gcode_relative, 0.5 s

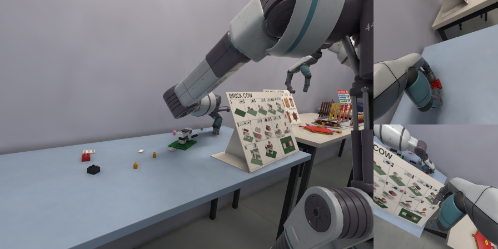R 594 -178 338, -17 -13 -98, 78 59 -22, 45, tips 21 26 153, 30 90 155, 5 91 154. L 843 166 2, 0 -1 -100, -92 38 0, 13, tips 25 -33 134, 26 -79 136, 9 -54 85. Base. Camera -554 477 394, 97 -8 -24, -6 -99 9

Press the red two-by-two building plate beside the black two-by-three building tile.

T1 G91 G1 X0.0 Y0.0 Z0.0 A0.0 B0.0 C0.0 S44.6
T2 G91 G1 X-19.6 Y16.3 Z30.8 A0.0 B0.0 C4.4 S0.0
T2 M100 (middle) 0.0 -1.2 -4.1
